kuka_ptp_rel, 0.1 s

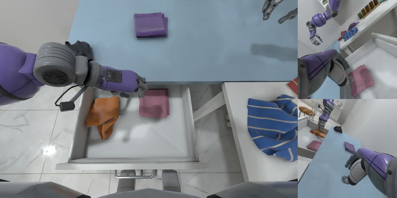R joints 96 66 -52 70 114 -87 -67, 523 -384 987, 3 6 -100, 34 94 7, 30, tips 15 24 124, 21 70 126, 4 69 125, -13 70 122. L joints 83 63 -81 138 -107 39 160, 320 52 860, 9 -18 -98, -4 98 -18, 30, tips 15 -24 124, 21 -69 125, 4 -69 125, -13 -70 122. Torso joints 397. Base. Head 0 69. Camera 153 0 1250, 36 0 -93, 0 -100 0

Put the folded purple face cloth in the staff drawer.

R: GRIP(29.7)
L: PTP_REL {A1 0.87, A2 0.86, A3 1.15, A4 -0.13, A5 2.97, A6 0.09, A7 -0.73}
L: GRIP(30.0)
